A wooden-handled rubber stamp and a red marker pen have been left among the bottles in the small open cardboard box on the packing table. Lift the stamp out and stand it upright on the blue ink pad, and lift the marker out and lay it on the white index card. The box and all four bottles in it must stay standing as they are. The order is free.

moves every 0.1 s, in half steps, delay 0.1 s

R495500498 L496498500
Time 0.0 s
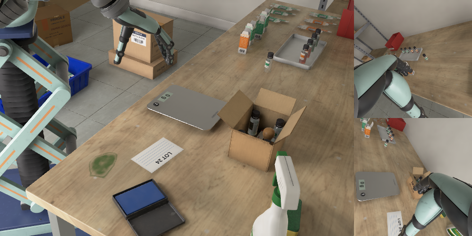C536 R485606456501600501598499522096t515488623i521606624m504606625r487607622e383543419 L503592560500600500403500477096t515512623i521394624m504394625r487393622e445571626

Rm500498500
Ri498500500m500481499r500489501 L497498499
Ri496500500m500456485r500458494
Ri495500500m502446462r502437467
Rm502461457r503452448
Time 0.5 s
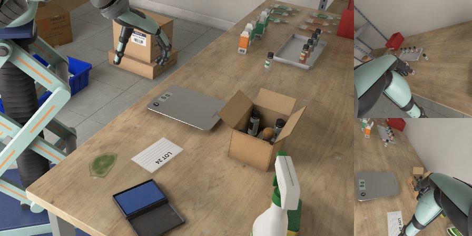C536 R485606456500600501598499522080t515488623i517606624m504559607r488560612e382543419 L503591560500600500403500477096t515512623i521394624m504394625r487393622e445571626

Ri498500500m502484471r502481459
Rr501497481
Rm500499494r500499493
R497498499i500499500m500500495r500500495
R510502498499498498500t500503501i500496501
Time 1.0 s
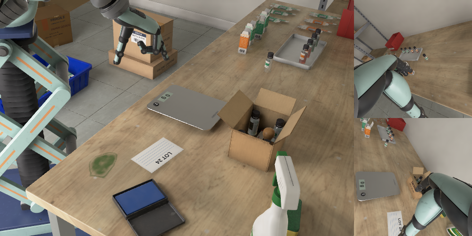C536 R485606457501600501598499522071t515488623i515604624m506543575r490540567e383543419 L503591560500600500403500477096t515512623i521394624m504394625r487393622e445571626

R531508497498496495500t500507501i500494501
R558518494495494489500t500510501i500492501
R582524492493492485500t500510500i500490500e603522491
R595530492494490483500t500510500i500490500e614532491
R600530493494490483500t500510500i500490500e615544492
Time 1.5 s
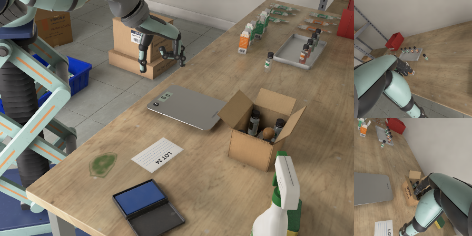C536 R503611455510599497596491528051t515501624i515591625m506543574r490540566e398547417 L503592560500600500403500477096t515512623i521394624m504394625r487393622e445571626

R598530494494490483500t500511500i500490500e609550495
R595532492494490481500t500511500i500490500e606552503
R594532491495492480500t500510500i500495500e602544512
R590534490496492482500t500503500i500495500e598532522
R586534492496492482500t500502500e597516536
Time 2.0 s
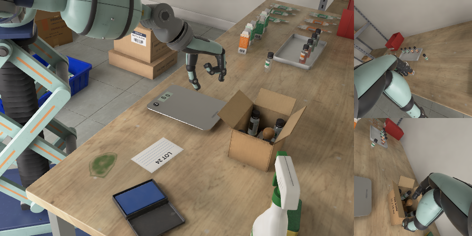C536 R531620453524597493591480537030t515516624i515578625m506543574r490540566e420557417 L503591560500600500403500477096t515512623i521394624m504394625r487393622e445571626

R584538493496492482500i500497500e599512545
R585540495499492483500t500499500i499500500
R582538498499492483500t500501500i499500500
R571536497497494484500t501511499i501490499m500500499r500500498e585542543
R552528499499496487500t500501500i500499500m500500501r501500500e566542536
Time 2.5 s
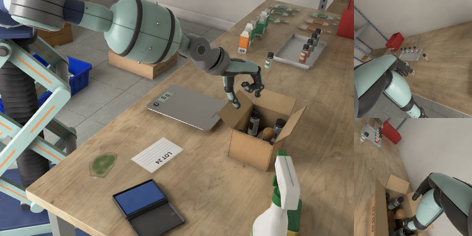C536 R555631452537592493585469544025t515519624i515574625m506543574r490540566e439565425 L503591560500600500403500477096t515512623i521394624m504394625r487393622e445571626

R531514501500498491500t500499500m500500501r500500501
R509502500r500500501
R496496502498500496500
Ri500501500
hold
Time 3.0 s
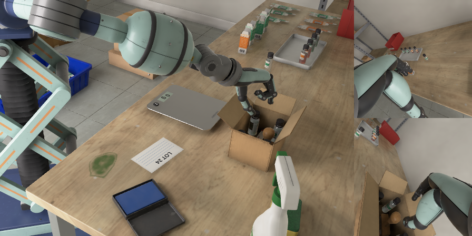C536 R560633451541591493583466545026t515518624i515575625m506543575r490540566e443568426 L503591560500600500403500477096t515512623i521394624m504394625r487393622e445571626

hold
L497504499
R492494501e516520511 L495512498e503520497
Re513528510 L496520500e503528497
Re514532511 L496524500e503536497
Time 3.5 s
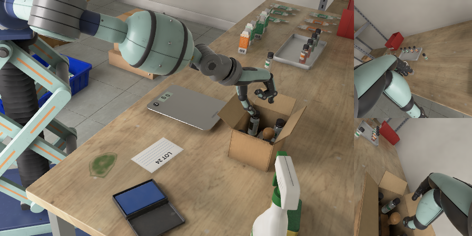C536 R560633451541591493583466545027t515518624i515576625m506543575r490540566e442571426 L503595560500600500403500477096t515512623i521394624m504394625r487393622e445574626

Re514530511 L497528499e503538497
R494496501e515532513 L497532499e503542497
Re515534513 L497536499e503546497
Re515536513 L496538500e503548497
Re515536513 L496538500e503548497
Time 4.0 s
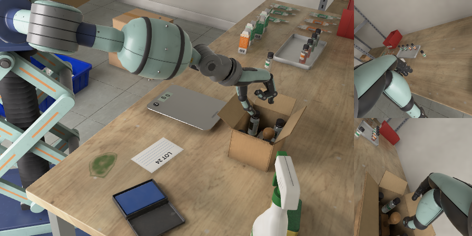C536 R560633451541591493583466545027t515518624i515576625m506543575r490540566e440578425 L503604560500600500403500477096t515512623i521394624m504394625r487393622e445584626

R494496501e515534515 L497536499e503546497
Re518532516 L497534499e503544497
R494498501e518528516 L497530497e503540497
Re521522517 L496524500e503534497
Re521518517 L496518500e503528497
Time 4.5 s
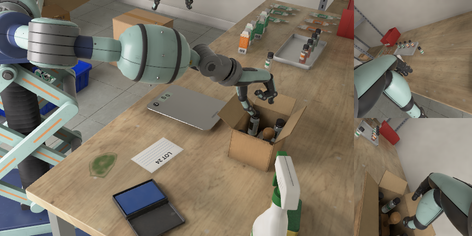C536 R560633451541591493583466545027t515518624i515576625m506543575r490540566e439585425 L503613560500600500403500477096t515512623i521394624m504394625r487393622e445593626

R494498501 L496512500
L497506499
hold
hold
hold
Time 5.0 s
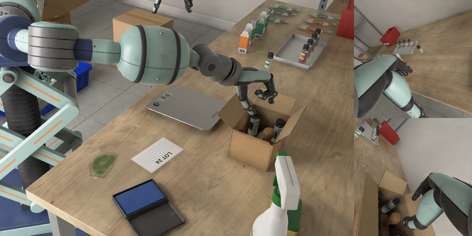C536 R560633451541591493583466545027t515518624i515576625m506543575r490540566e439586425 L503615560500600500403500477096t515512623i521394624m504394625r487393622e445595626

R502518499500502500500
R509540500
R517558499
R520564500
R519560498499502498500
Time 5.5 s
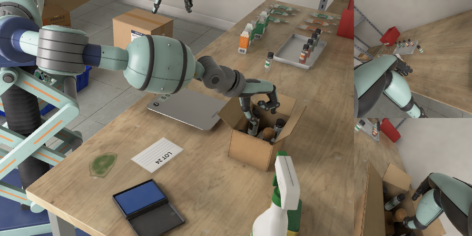C536 R565645451541591493583466544027t515518624i515576625m506543575r490540566e444590428 L503615560500600500403500477096t515512623i521394624m504394625r487393622e445595626

R516548497t500502500i500499500
R510534498t500501500
R504524500t500505499i501495499m500500498r500500499
R501510502t500501500i500499500m500501500r499500500
Rr499500500
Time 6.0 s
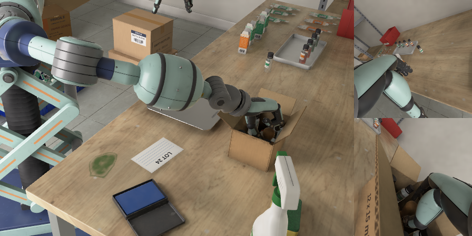C536 R569655450541591492583466543022t516521624i516573625m506543573r490540566e449596430 L503615560500600500403500477096t515512623i521394624m504394625r487393622e445595626

Rt500503500i500497500m500500499r500500499
Rt499500500i499500500m500499500r501500500
R492496501t500503500i500497500m500500501
Rt500504500i500497500m500500501
Ri500496500
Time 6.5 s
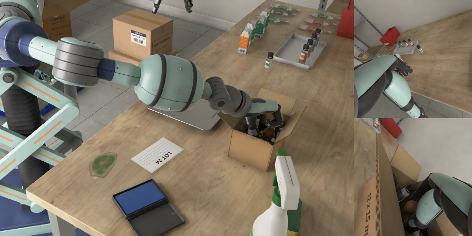C536 R569655450541591492583466543019t515524624i515571625m506543574r490540566e449596430 L503615560500600500403500477096t515512623i521394624m504394625r487393622e445595626

Rt500503500i500496500
Rt500503500i500496500
Rt500503500i500496500
Rt500502500i500498500
Rt500506498i501494498m500500497r500500498
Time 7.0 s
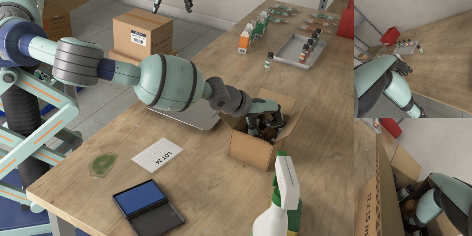C536 R569654450541591492583466543015t515526624i515568626m506543574r490540566e449596430 L503615560500600500403500477096t515512623i521394624m504394625r487393622e445595626

Rt500507498i501492498r500500497
Rt500509498i501491498m500500497
Rm500500497r500500497
Rm500500497r500500497
Rm500500497r500500497
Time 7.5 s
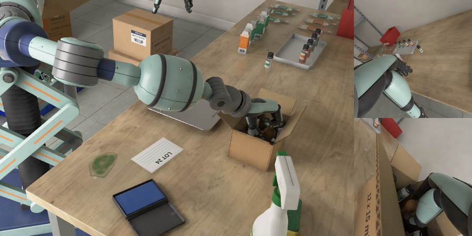C536 R569655450541591492583466543014t515527624i516567625m506544569r490540561e449596430 L503615560500600500403500477096t515512623i521394624m504394625r487393622e445595626

hold
Rm500500497r500501497
hold
R492494501t501508498m500500497
R490494502m500501498r499501498
